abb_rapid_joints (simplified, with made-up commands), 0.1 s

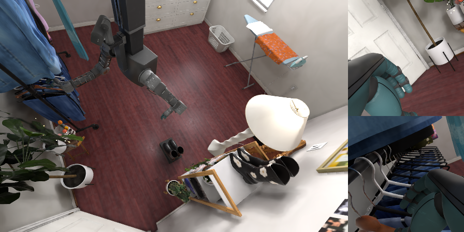R joints 8 18 -4 94 -50 -82 147, 562 -507 949, 75 -48 -45, -52 -85 5, 33, tips 15 23 124, 23 71 125, 6 71 125, -10 40 66. L joints -26 52 -95 77 -87 -90 156, -59 353 659, 38 0 -93, -93 0 -38, 32, tips 15 -23 124, 24 -71 125, 6 -71 126, -10 -40 66. Torso joints 412. Base. Camera 547 701 2167, -42 -16 -89, -65 74 17
T_ROB_R: MoveAbsJ [8.1,17.7,-4.4,94.1,-50.1,-82.5,146.6], v10, fine, tool0;
T_ROB_R: g_MoveTo 32.7;
T_ROB_R: Set_thumb [14.7,23.4,124.2];
T_ROB_R: Set_index [23.5,71.1,125.5];
T_ROB_R: Set_middle [6.4,71.1,125.2];
T_ROB_R: Set_ring [-10.0,40.4,66.2];
T_ROB_L: MoveAbsJ [-26.0,52.3,-94.7,77.0,-86.8,-90.3,155.6], v10, fine, tool0;
T_ROB_L: g_MoveTo 32.2;
T_ROB_L: Set_thumb [14.7,-23.3,124.2];
T_ROB_L: Set_index [23.5,-70.6,125.4];
T_ROB_L: Set_middle [6.0,-70.6,125.7];
T_ROB_L: Set_ring [-10.2,-40.0,66.2];
Set_torso [411.6];
Set_base [0.0,0.0,0.0];

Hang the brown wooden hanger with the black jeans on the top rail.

T_ROB_R: MoveAbsJ [9.5,17.8,-4.1,92.3,-49.7,-81.6,146.5], v100, fine, tool0;
T_ROB_R: g_MoveTo 32.9;
T_ROB_R: Set_thumb [14.9,24.0,124.3];
T_ROB_R: Set_index [23.4,71.1,125.5];
T_ROB_R: Set_middle [6.4,71.2,125.2];
T_ROB_R: Set_ring [-9.9,40.4,66.2];
T_ROB_L: g_MoveTo 32.4;
T_ROB_L: Set_thumb [14.9,-23.5,124.2];
T_ROB_L: Set_index [23.5,-70.6,125.3];
T_ROB_L: Set_middle [6.0,-70.2,125.6];
T_ROB_L: Set_ring [-9.5,-40.6,65.5];
